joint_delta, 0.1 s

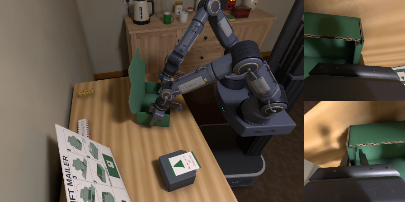R joints -19 42 4 99 -51 41 68, 530 -75 45, 33 -6 -94, 18 98 0, 28. L joints -8 43 -4 90 -28 32 13, 595 165 33, 33 -6 -94, 18 98 0, 9. Torso joints 403. Base. Camera 627 787 758, -4 -73 -68, -100 6 -1

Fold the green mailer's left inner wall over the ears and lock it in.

R511471531482551558448500 L504500502499501499496498 B500500500
